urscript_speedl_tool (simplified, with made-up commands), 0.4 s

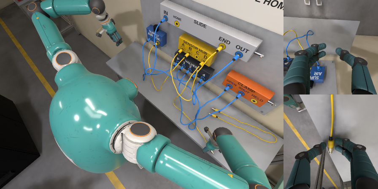R 256 895 152, 4 100 -2, 90 -3 44, 21, tips 0 -20 145, 12 18 146, -12 19 147. L -238 617 733, 10 99 9, -68 0 73, 25, tips 0 22 145, 12 -20 146, -12 -21 146. Base. Camera 1675, -11 86 49, 99 13 0

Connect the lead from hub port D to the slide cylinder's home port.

right: speedl(in_tool([-0.002, -0.003, 0.019, 0.00, 0.00, 0.09]), a=5)
right: rq_move(213)
right: set_thumb([0.000, 0.000, 0.000])
right: set_index([0.000, -0.003, 0.001])
right: set_middle([0.000, -0.007, 0.000])
left: speedl(in_tool([0.000, 0.000, 0.000, 0.00, 0.00, 0.00]), a=5)
left: rq_move(205)
left: set_thumb([0.000, 0.000, 0.000])
left: set_index([0.000, 0.000, 0.000])
left: set_middle([0.000, 0.000, 0.000])
set_base([0.000, 0.000, 0.000])
